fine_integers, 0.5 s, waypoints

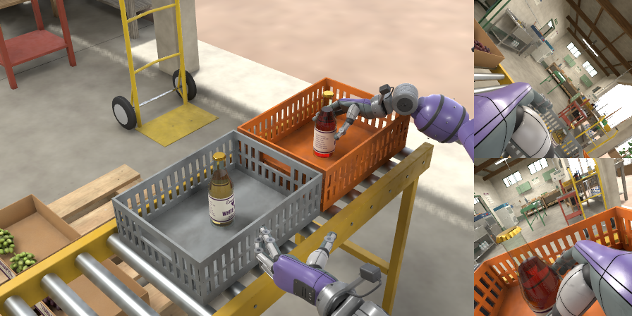R 439 -549 97, 76 37 -54, 44 -90 0, 87, tips 16 -4 124, 21 98 126, 4 97 125, -13 97 122. L 593 73 268, -11 -99 -9, -99 11 1, 96, tips 15 12 123, 21 -106 124, 4 -106 125, -13 -107 122. Camera 687 777 930, 1 -82 -57, -100 1 -3
43871,-54916,9727,-25160,-5848,-13733,8669,1552,-449,12435,2106,9755,12561,445,9684,12490,-1251,9745,12156,59324,7286,26838,11897,-13207,10834,9600,1501,1195,12310,2112,-10563,12425,395,-10616,12531,-1257,-10692,12153

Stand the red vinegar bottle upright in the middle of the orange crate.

39094,-57718,18438,-25081,-5875,-13858,8603,1452,-350,12435,2107,9762,12558,446,9691,12484,-1246,9766,12153,59307,7312,26857,11895,-13208,10838,9600,1501,1195,12310,2112,-10563,12425,395,-10616,12531,-1257,-10692,12153
